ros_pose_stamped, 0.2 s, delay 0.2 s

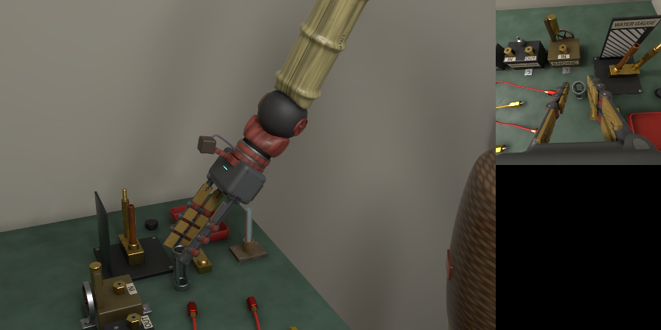R 649 111 83, 52 37 -77, 57 -82 -1, 38. Camera 369 988 654, 18 -89 -42, -98 -20 1
pose: {position: {x: 0.6494, y: 0.1111, z: 0.0833}, orientation: {x: -0.897, y: -0.281, z: -0.325, w: 0.105}}
gripper: {position: 0.0377}

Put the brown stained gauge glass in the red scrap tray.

pose: {position: {x: 0.6608, y: 0.1055, z: 0.1427}, orientation: {x: -0.897, y: -0.281, z: -0.325, w: 0.105}}
gripper: {position: 0.0248}
